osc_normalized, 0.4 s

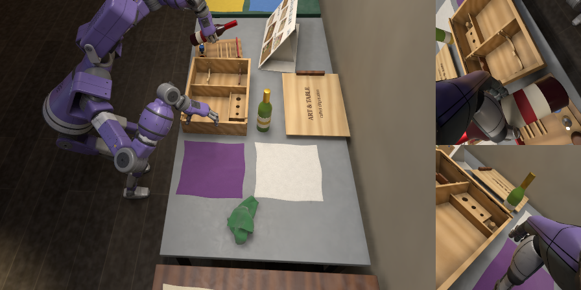R 515 -290 150, 0 0 -100, 100 0 0, 96, tips 15 -12 123, 21 106 124, 4 106 125, -13 107 122. L 599 216 200, 24 60 -77, -18 80 57, 53, tips 13 -15 124, 21 -82 125, 4 -83 125, -12 -84 121. Base. Camera 541 -1133 1202, 2 56 -83, 99 -10 -4

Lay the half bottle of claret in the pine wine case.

[0.000, 0.000, 0.000, 0.000, 0.000, 0.000, -1.00, 0.000, 0.000, 0.000, 0.000, 0.000, 0.000, 0.000, 0.000, 0.000, 0.000, 0.000, 0.000, 0.035, -0.323, -0.077, -0.032, 0.271, -0.091, 0.22, 0.000, 0.000, 0.000, 0.000, 0.000, 0.000, 0.000, 0.000, 0.000, 0.000, 0.000, 0.000, 0.000, 0.000, 0.000]
